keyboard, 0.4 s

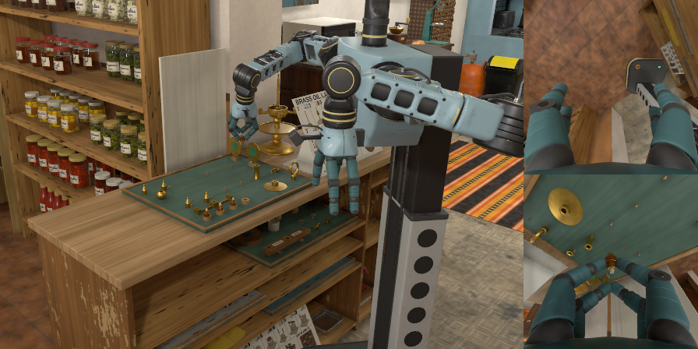R -59 557 1758, -8 94 34, -98 -1 -21, 11, tips 19 -13 129, 19 14 130, -19 5 127, -19 -4 127. L 142 416 954, 0 100 0, -16 0 99, 112, tips 19 66 131, 19 -66 131, -19 -66 131, -19 66 131. Base. Camera 751, 1 37 93, 100 -1 0

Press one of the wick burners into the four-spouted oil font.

R> a3 r50 w82 q2 j1 x11
